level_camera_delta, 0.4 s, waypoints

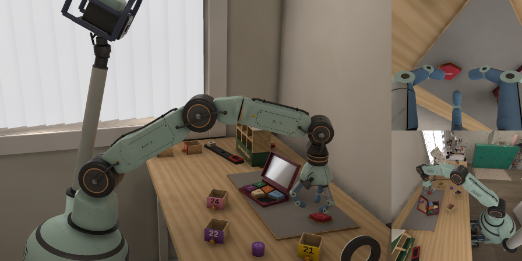R 356 659 1237, 1 100 2, -49 -2 87, 48, tips 0 -32 132, 28 16 132, -27 16 132. Base. Camera 1467, 0 31 95, 100 1 0

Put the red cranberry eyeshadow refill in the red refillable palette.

R521512489497481501501i500500500m500500500 B500500500
